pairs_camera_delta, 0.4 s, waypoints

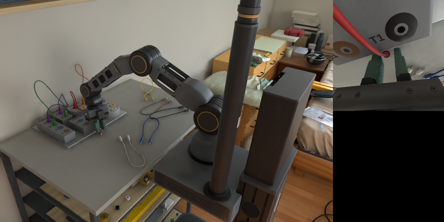R -309 78 1308, 12 93 35, 74 -32 60, 23. Base. Camera 772, 4 -86 -50

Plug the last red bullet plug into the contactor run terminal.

position x=+0 y=+0 z=+0 rotation rx=+0.1 ry=-0.1 rz=+0.1 grip=-23 | base forward=+0 left=+0 turn_left=+0.0
